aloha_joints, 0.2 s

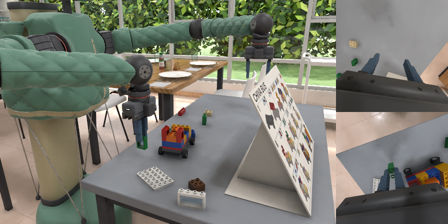R joints 112 76 -116 131 -90 83 68, 560 -387 816, 0 0 -100, 25 97 0, 14. L joints 98 30 -92 82 -84 92 -40, 897 102 926, 0 0 -100, 100 -4 0, 67. Torso joints 498. Base. Camera 874 -1083 1154, -29 90 -32, 95 30 -2
[1.707, 0.519, -1.602, 1.436, -1.466, 1.611, -0.690, 0.61, 1.952, 1.330, -2.031, 2.284, -1.570, 1.443, 1.181, 0.13, 0.498, 0.000, 0.000, 0.000]

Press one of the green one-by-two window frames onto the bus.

[1.709, 0.519, -1.601, 1.435, -1.465, 1.614, -0.691, 0.61, 2.001, 1.308, -2.047, 2.276, -1.533, 1.452, 1.012, 0.07, 0.495, 0.000, 0.000, 0.000]
